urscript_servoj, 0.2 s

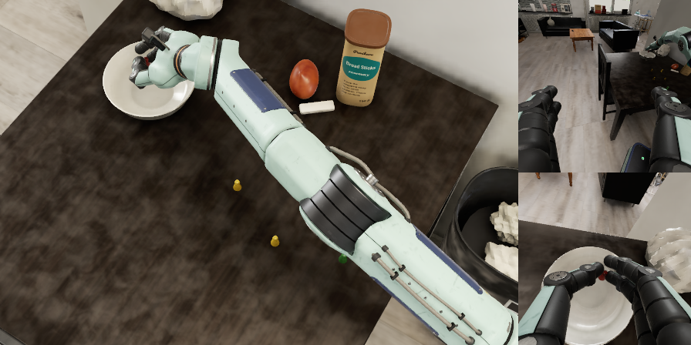R joints 28 45 -58 59 50 32 32, 532 -986 841, 40 -64 -65, -73 -65 19, 0, tips 0 -12 177, 15 8 177, -15 12 179. L joints -27 -15 -14 122 28 45 9, 471 77 1106, 47 -77 -43, -82 -56 10, 152, tips 0 92 177, 15 -91 178, -15 -91 178. Torso joints 294. Camera 536 -55 2062, -12 -46 -88, -97 23 1
servoj([0.4920, 0.7845, -1.0111, 1.0352, 0.8791, 0.5533, 0.5602]) # right
rq_move(255) # right
set_thumb([0.000, -0.012, 0.177]) # right
set_index([0.015, 0.008, 0.177]) # right
set_middle([-0.015, 0.012, 0.179]) # right
servoj([-0.4741, -0.2682, -0.2366, 2.1368, 0.4858, 0.7872, 0.1553]) # left
rq_move(0) # left
set_thumb([0.000, 0.092, 0.177]) # left
set_index([0.015, -0.091, 0.178]) # left
set_middle([-0.015, -0.091, 0.178]) # left
set_torso([0.294])

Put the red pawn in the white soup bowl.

servoj([0.5205, 0.8139, -1.0096, 0.9828, 0.8821, 0.5645, 0.5754]) # right
set_thumb([0.000, -0.010, 0.176]) # right
set_middle([-0.015, 0.007, 0.178]) # right
servoj([-0.4742, -0.2679, -0.2371, 2.1362, 0.4852, 0.7886, 0.1547]) # left
